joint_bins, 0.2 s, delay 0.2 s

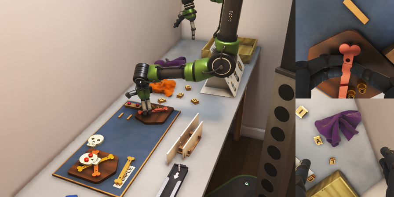R joints -8 51 38 0 -111 1, 737 -134 239, 31 4 -95, 94 12 31, 126, tips 0 -75 146, 12 74 147, -12 74 147. L joints 36 -3 85 32 -70 113, 396 394 28, -14 -2 -99, 90 -41 -12, 8, tips 0 16 128, 12 -9 130, -12 -9 130. Torso joints 803. Base. Camera -636 1065 815, 72 -48 -50, -57 -82 -4

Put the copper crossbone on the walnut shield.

128 128 127 128 128 128 255 128 128 128 128 128 128 128 128 128 127 128 127 128 129 128 0 128 128 128 128 128 128 128 128 128 128 128 128 128
